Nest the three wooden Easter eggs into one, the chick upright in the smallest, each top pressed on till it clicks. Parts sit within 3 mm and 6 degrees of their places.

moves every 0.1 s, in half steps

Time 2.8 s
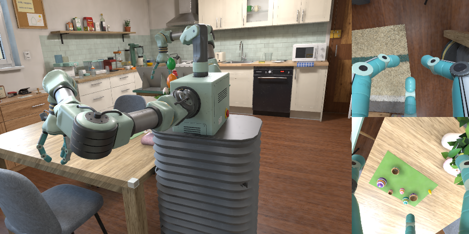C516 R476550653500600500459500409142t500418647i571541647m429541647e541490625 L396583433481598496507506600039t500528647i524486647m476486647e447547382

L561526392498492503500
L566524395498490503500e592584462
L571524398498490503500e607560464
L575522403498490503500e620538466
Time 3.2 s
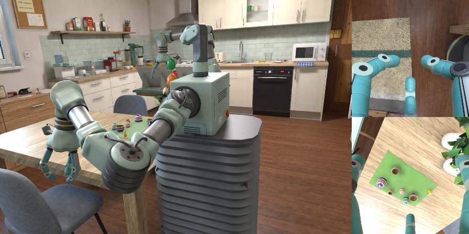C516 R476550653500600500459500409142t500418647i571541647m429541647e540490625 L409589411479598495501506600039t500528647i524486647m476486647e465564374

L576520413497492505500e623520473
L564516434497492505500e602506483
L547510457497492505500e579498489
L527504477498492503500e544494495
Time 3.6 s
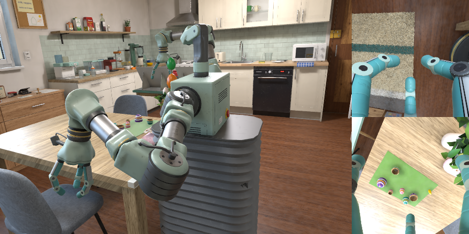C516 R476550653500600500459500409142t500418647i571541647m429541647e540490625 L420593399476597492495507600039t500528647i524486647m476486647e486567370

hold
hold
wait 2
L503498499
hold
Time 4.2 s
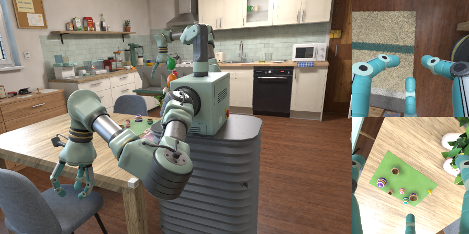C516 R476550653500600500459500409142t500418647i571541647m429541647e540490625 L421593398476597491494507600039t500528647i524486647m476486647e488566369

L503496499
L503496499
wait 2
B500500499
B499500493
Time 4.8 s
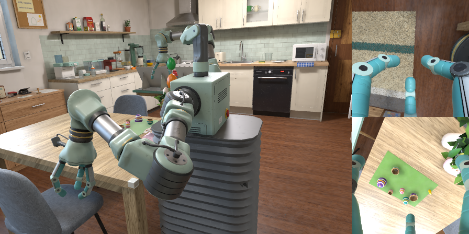C516 R476550653500600500459500409142t500418647i571541647m429541647e540490625 L421593398476597491494507600039t500528647i524486647m476486647e488566369

B497499482
L504496501 B495498469
B492497457
B490497447
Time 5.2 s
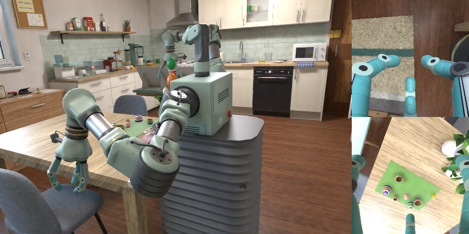C516 R490550657500600500451500413142t500418647i571541647m429541647e553490623 L414593407475597494502507600039t500528647i524486647m476486647e479566373

B489497438
B489497431
B488497426
B487496423
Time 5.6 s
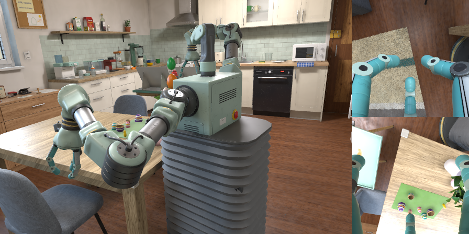C516 R527550660500600500435500424142t500418647i571541647m429541647e581490614 L402593431474597499522507597039t500528647i524486647m476486647e459566384

B486496422
B486496423
B487496427
B489497433
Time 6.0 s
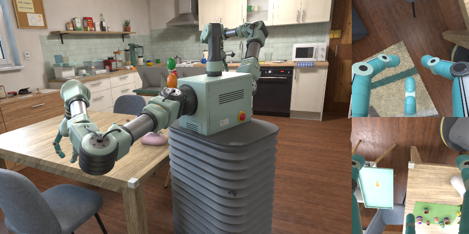C516 R568550654500600500419500441142t500418647i571541647m429541647e610490598 L395592459475597504544507590039t500528647i524486647m476486647e439566401

B490497440
B491497449
B493498460
B495499472
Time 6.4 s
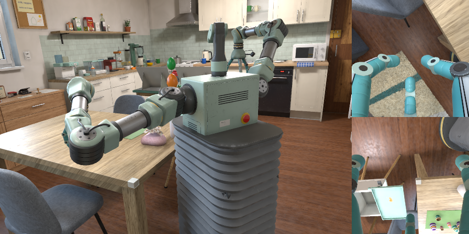C516 R594550645500600500411500454142t500418647i571541647m429541647e627490583 L393592480476597508557508582039t500528647i524486647m476486647e427566415

B497499484
B499500492
B501501490
B502503479
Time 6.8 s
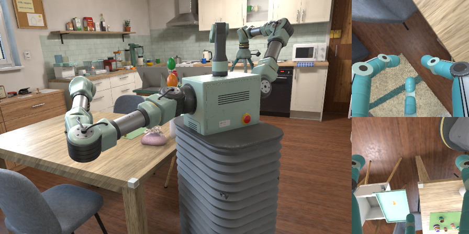C516 R600550642500600500409500458142t500418647i571541647m429541647e630490579 L393593485476597509560507579039t500528647i524486647m476486647e424566419

B503504467
B504505456
B505506446
B505508436
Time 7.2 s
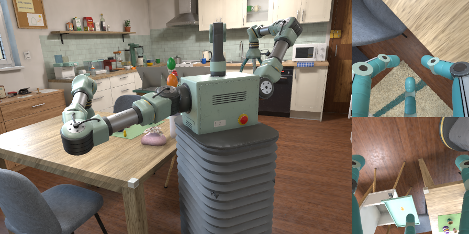C516 R616550634500600500405500469142t500418647i571541647m429541647e637490568 L390593504477597512570507571039t500528647i524486647m476486647e413566435

B505508430
B506508425
B507509422
B507510421
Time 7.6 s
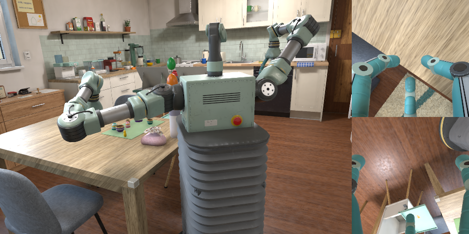C516 R639550616500600500400500491142t500418647i571541647m429541647e646490546 L390592538481597517584507554039t500528647i524486647m476486647e398566465

B506509423
B506508426
B506508431
B505507438
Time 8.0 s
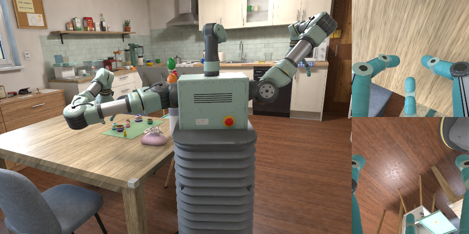C516 R658550592500600500401500513142t500418647i571541647m429541647e650490523 L398593572485597521594507535039t500528647i524486647m476486647e390566499

B504506446
B504505456
B503504467
B502503480
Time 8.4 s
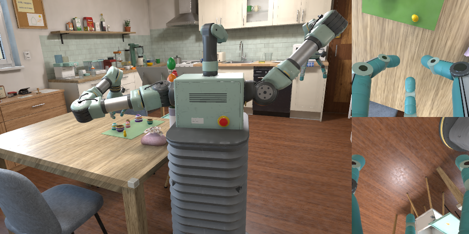C516 R667550577500600500403500526142t500418647i571541647m429541647e649490508 L406593590487597522597507522039t500528647i524486647m476486647e389566520

B500501491
hold
hold
hold
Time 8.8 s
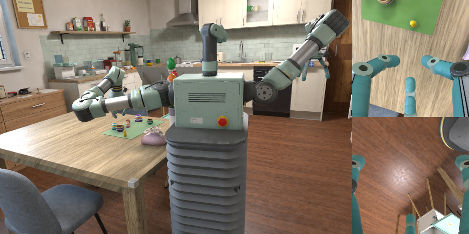C516 R668550574500600500404500528142t500418647i571541647m429541647e649490506 L408593593488597523598507520039t500528647i524486647m476486647e389566522

L500498500
hold
hold
hold
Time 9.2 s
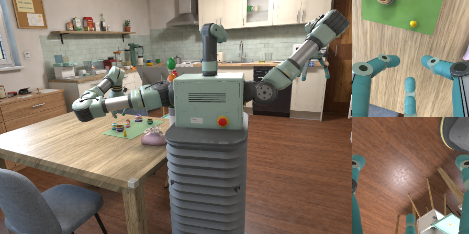C516 R668550574500600500404500528142t500418647i571541647m429541647e649490506 L408593593488597523598507520039t500528647i524486647m476486647e389566522

L501504503
L501514513499500502500
L503530528e499490523
L505544544499500502500
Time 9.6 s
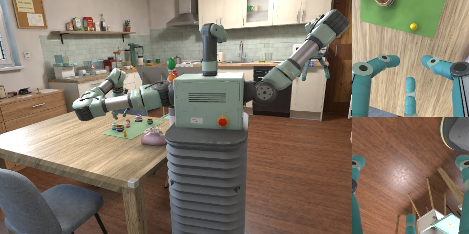C516 R668550574500600500404500528142t500418647i571541647m429541647e649490506 L409597597487597522598508520039t500528647i524486647m476486647e389566524

L506560557499500502500
L506568564
L506566561501500503500
L506556554501500503500
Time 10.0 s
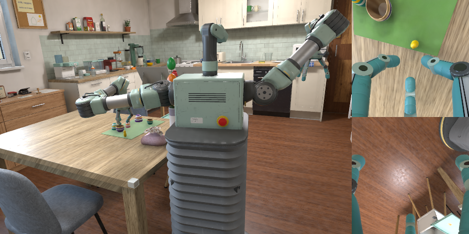C516 R668550574500600500404500528142t500418647i571541647m429541647e649490506 L410608607486597521598510520039t500528647i524486647m476486647e389565532

L504540538501498503500e503500540
L502524525501500503500e504502531
L501510510
L499500502500500500500
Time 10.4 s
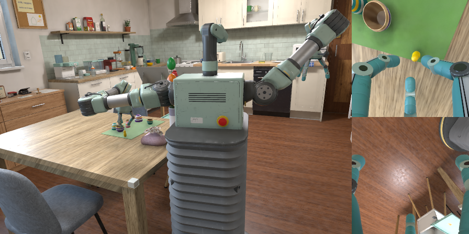C516 R668550574500600500404500528142t500418647i571541647m429541647e649490506 L410614613484597520597511520039t500528647i524486647m476486647e389565538

L499498497
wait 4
L501496498
hold
hold
L500512500
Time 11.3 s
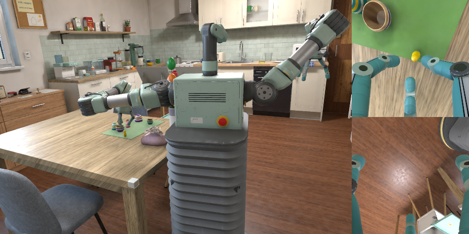C516 R668550574500600500404500528142t500418647i571541647m429541647e649490506 L410614613485597520597511520039t500528647i524486647m476486647e389565538

L499528502
L497544501
L498550499
L499544497
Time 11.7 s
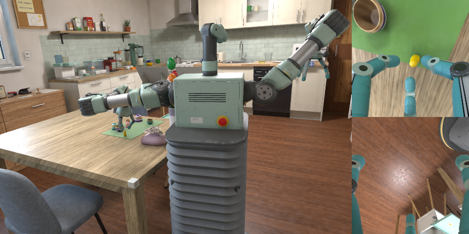C516 R668550574500600500404500528142t500418647i571541647m429541647e649490506 L410620614485597520597511520039t500528647i524486647m476486647e389566538

L499530497
L501514498e499492504
hold
L501498498
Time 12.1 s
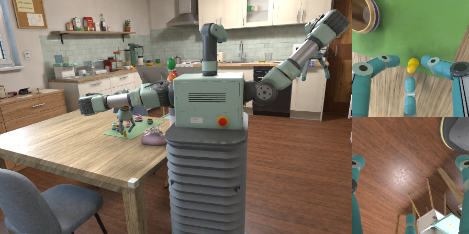C516 R668550574500600500404500528142t500418647i571541647m429541647e649490506 L410626614485597520597511520039t500528647i524486647m476486647e389565538

hold
hold
Lt500495500i495503500m505503500
hold
Lt500494500
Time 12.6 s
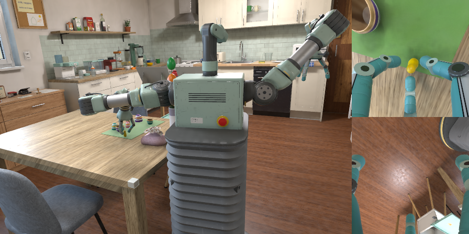C516 R668550574500600500404500528142t500418647i571541647m429541647e649490506 L410626614485597520597511520033t500524647i521488647m479488647e389565538

Lt500494500i495503500m505503500
Lt500495500i495503500m505503500
Lt500495500i495503500m505503500
Lt500495500i495503500m505503500
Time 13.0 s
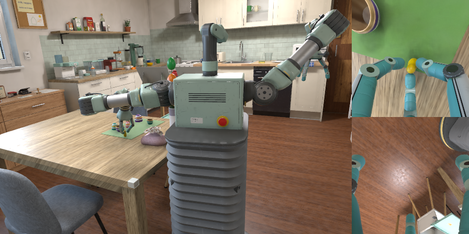C516 R668550574500600500404500528142t500418647i571541647m429541647e649490506 L410626614485597520597511520020t500518647i515491647m485491647e389565538

Lt500495500i495503500m505503500
Lt500495500i495503500m505503500
Lt500495500i495503500m505503500
Lt500498499i496502498m504502498
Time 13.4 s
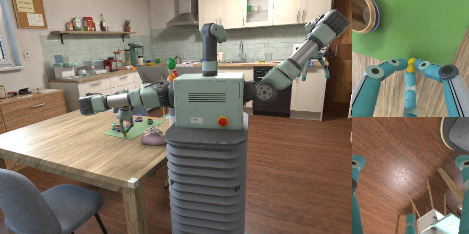C516 R668550574500600500404500528142t500418647i571541647m429541647e649490506 L410626614485597520597511520012t500514647i512493648m488493648e389565538

Lt500495497i492505495m508505495
Lt500492495i488507492m512507492
Lt500491495
L501490498
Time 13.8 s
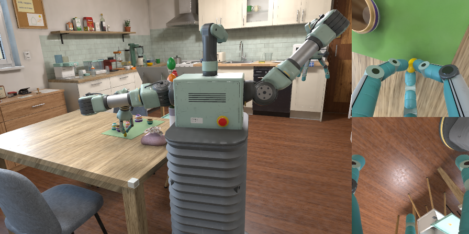C516 R668550574500600500404500528142t500418647i571541647m429541647e649490506 L410626614485597520597511520009t500513647i511494647m489494647e389565538

L500480500
L500464512
L497448527
L494440553
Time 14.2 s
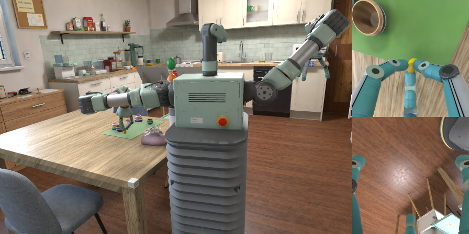C516 R668550574500600500404500528142t500418647i571541647m429541647e649490506 L409620616485597520597511520009t500513646i511494647m489494647e389563540

L492444578
L491456599
L488468609
L488476614
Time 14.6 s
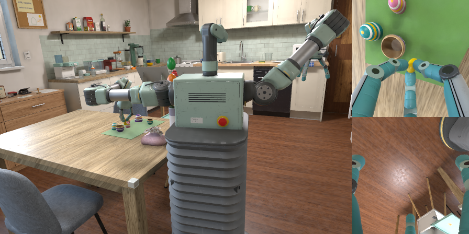C516 R668550574500600500404500528142t500418647i571541647m429541647e649490506 L408612633485597520597511520009t500513646i511494647m489494647e392556556

L487480616
L488482614
L488484614e557462604
L488488614e567462606
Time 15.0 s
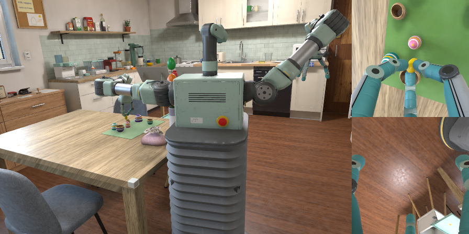C516 R668550574500600500404500528142t500418647i571541647m429541647e649490506 L405610656485597519597511520009t500513646i511494647m489494647e400549575

L486494613e578474608
L487508601
L491526580
L494534553
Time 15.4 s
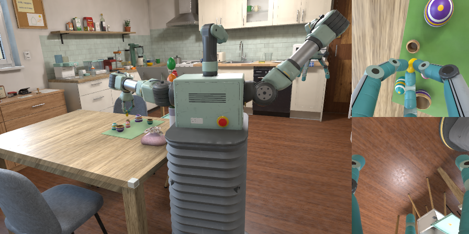C516 R668550574500600500404500528142t500418647i571541647m429541647e649491506 L403611675485597519597511520009t500513646i511494647m489494647e415546593

L495534526
L497524508
hold
L499500497502500501500
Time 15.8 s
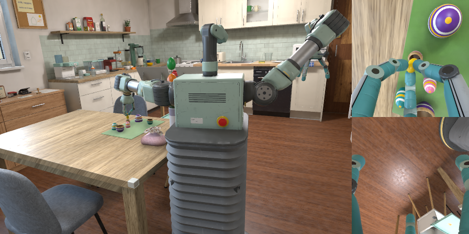C516 R668550574500600500404500528142t500418647i571541647m429541647e649490506 L402617679485597520597511520009t500513646i511494647m489494647e419550598

hold
hold
L499506497
L498518496
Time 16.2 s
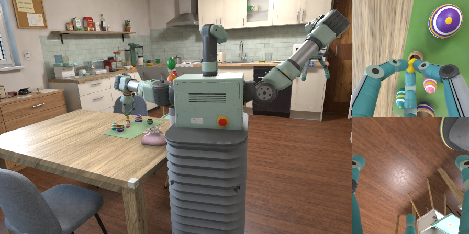C516 R668550574500600500404500528142t500418647i571541647m429541647e649491506 L402617679485597520597511520009t500513646i511494647m489494647e419550598

L498528496
L499532497m510507494
L501528498
L502522497
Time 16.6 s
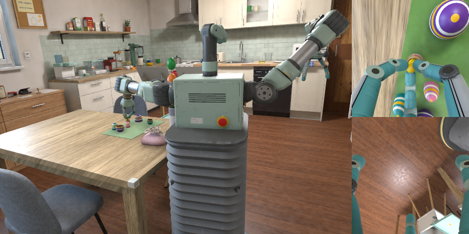C516 R668550574500600500404500528142t500418647i571541647m429541647e649491506 L402623679485597520597511520009t500513646i511494647m489494647e419553598

L501512498
hold
L501500498
L502498497
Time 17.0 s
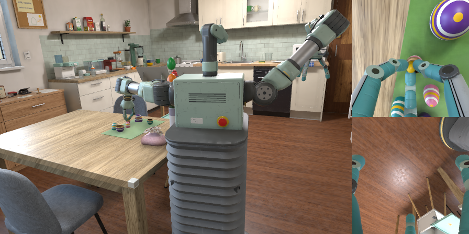C516 R668550574500600500404500528142t500418647i571541647m429541647e649490506 L402625679485597520597511520009t500513646i511494647m489494647e420554598

hold
hold
hold
Lt500496498i495503497m505504497
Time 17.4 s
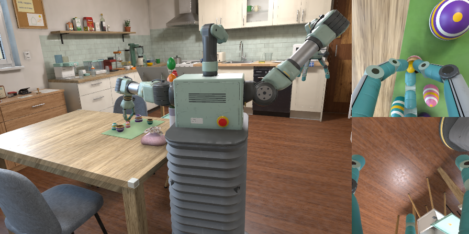C516 R668550574500600500404500528142t500418647i571541647m429541647e649491506 L402625679485597520597511520009t500513646i511494647m489494647e419554598

L499496497t500501500i499500500m501500500
Lt500502500i501499500m499499500
L501494496t500503500i502499500m497499500
L502486494t500504500i503498500m496498500
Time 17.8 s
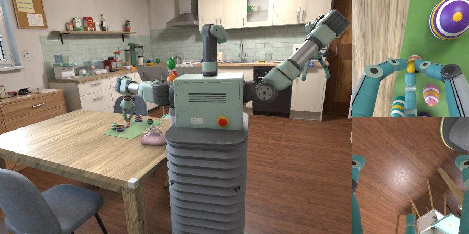C516 R668550574500600500404500528142t500418647i571541647m429541647e649491506 L402625679485597520597511520014t500515646i513493647m488493647e419554598

L503474488t500508500i507496499m492495500
L507464467502492501500t500514500i513493500m487492500
L511460443503482499500t500511500
L516468420503474499500m493496500
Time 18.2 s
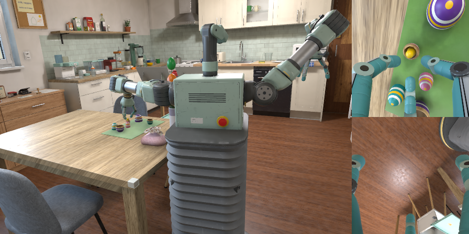C516 R668550574500600500404500528142t500418647i571541647m429541647e649490506 L403620674483596520596511525037t500527646i523487647m477487647e413550592

L516478413503472499500i503498500
L514494428503472499500
L510504452503476499500
L505506477501484498500
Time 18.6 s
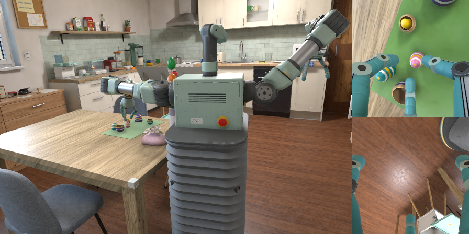C516 R668550574500600500404500528142t500418647i571541647m429541647e649491506 L405618660480596519590510543043t500529646i526486647m475485647e404549581

hold
hold
hold
hold
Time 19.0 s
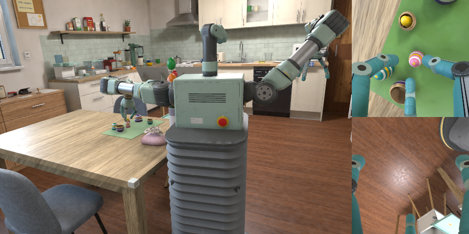C516 R668550574500600500404500528142t500418647i571541647m429541647e649491506 L405618660480596519589510545043t500529646i526486647m475485647e404550580

L502512497
L502528497
L502546497
L501550498
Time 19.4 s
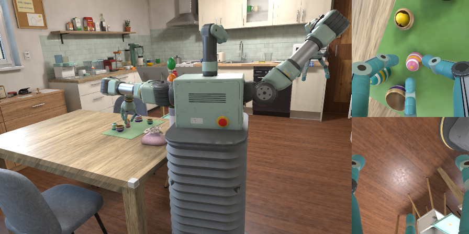C516 R668550574500600500404500528142t500418647i571541647m429541647e649491506 L406623660480596519589510545043t500529646i526486647m475485647e404551581

L499544497
L499530497
L501514498
hold
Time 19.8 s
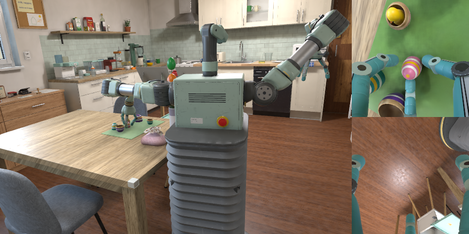C516 R668550574500600500404500528142t500418647i571541647m429541647e649491506 L406631660480596519589510545043t500529646i526486647m475485647e405553582

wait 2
Lt500496500i495503500m505503500
hold
Lt500496500
Lt500496500i495503500m505503500
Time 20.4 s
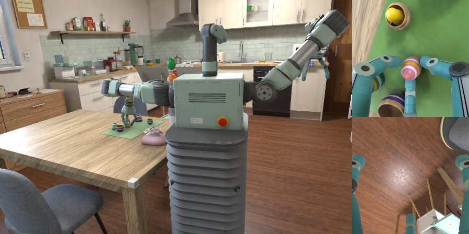C516 R668550574500600500404500528142t500418647i571541647m429541647e649491506 L406631660480596519589510545034t500525646i521488647m479488647e405553582

Lt500496500i495503500m505503500
Lt500496500i495503500m505503500
Lt500499500i497501499m503502499
L499498497t500496498i493504496m507504496
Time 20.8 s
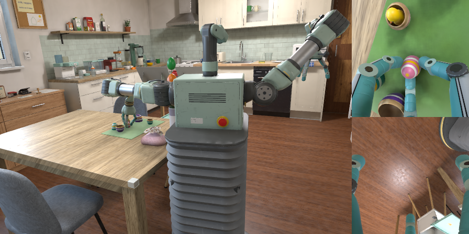C516 R668550574500600500404500528142t500418647i571541647m429541647e649491506 L406630660480596519589510545029t500524647i519489648m481489648e405553582

Lt500492496i489506494m511506494
Lt500491496i489506494m511507494
L501492498
L500480500m510506495
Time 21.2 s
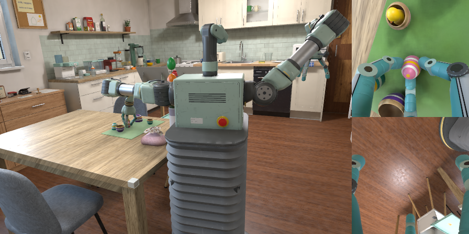C516 R668550574500600500404500528142t500418647i571541647m429541647e649491506 L406630660480596519589510545027t500523646i518490646m482490646e405553582

L499462509
L499442521
L496432543
L491434566
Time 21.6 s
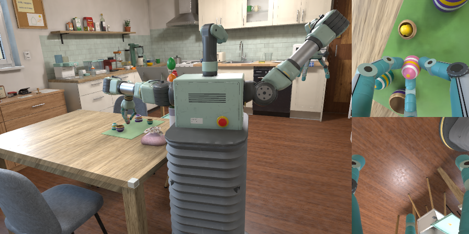C516 R668550574500600500404500528142t500418647i571541647m429541647e649491506 L405620665480596519589510545027t500523646i518490646m482490646e406551584

L489448576
L490468570
L492488552
L496504531
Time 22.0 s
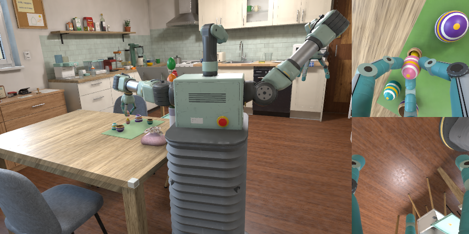C516 R668550574500600500404500528142t500418647i571541647m429541647e649491506 L403616678480596518589510545027t500523646i518490646m482490646e417549596

L497510512i491507496
L499506502
hold
hold
hold
